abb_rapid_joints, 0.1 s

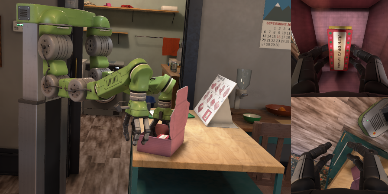R joints 17 4 77 37 73 -162 -84, 533 -331 975, 0 1 -100, -77 64 1, 39, tips 18 -28 146, 18 28 147, -18 28 147, -18 -28 147. L joints -25 8 69 25 46 -129 -110, 538 -10 892, 0 1 -100, 100 -2 0, 49, tips 18 32 146, 18 -33 146, -18 -33 146, -18 32 146. Torso joints 693. Base. Camera 976 -1470 1364, -34 92 -18, 93 35 6
T_ROB_R: MoveAbsJ [16.6,3.9,76.8,36.8,72.7,-161.9,-84.2], vmax, fine, tool0;
T_ROB_R: g_MoveTo 39.1;
T_ROB_R: Set_thumb [18.5,-27.6,146.3];
T_ROB_R: Set_index [18.4,27.5,146.7];
T_ROB_R: Set_middle [-18.4,27.7,146.6];
T_ROB_R: Set_ring [-18.4,-27.7,146.6];
T_ROB_L: MoveAbsJ [-24.6,8.4,69.1,25.3,46.3,-129.5,-109.8], vmax, fine, tool0;
T_ROB_L: g_MoveTo 49.1;
T_ROB_L: Set_thumb [18.4,31.9,146.3];
T_ROB_L: Set_index [18.4,-33.3,146.4];
T_ROB_L: Set_middle [-18.4,-33.4,146.5];
T_ROB_L: Set_ring [-18.4,31.8,146.1];
Set_torso [693.0];
Set_base [0.0,0.0,0.0];

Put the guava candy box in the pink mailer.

T_ROB_R: MoveAbsJ [16.6,3.9,76.7,36.8,72.6,-161.9,-84.2], vmax, fine, tool0;
T_ROB_R: g_MoveTo 39.5;
T_ROB_R: Set_thumb [18.5,-28.2,146.7];
T_ROB_R: Set_index [18.4,27.9,146.8];
T_ROB_R: Set_middle [-18.4,28.0,146.7];
T_ROB_R: Set_ring [-18.4,-28.2,146.8];
T_ROB_L: MoveAbsJ [-24.5,8.1,68.3,25.9,45.5,-128.3,-110.6], vmax, fine, tool0;
T_ROB_L: g_MoveTo 34.2;
T_ROB_L: Set_thumb [18.4,19.9,143.5];
T_ROB_L: Set_index [18.4,-15.8,142.4];
T_ROB_L: Set_middle [-18.4,-16.7,142.8];
T_ROB_L: Set_ring [-18.4,15.9,142.4];
Set_base [0.0,-0.1,0.0];
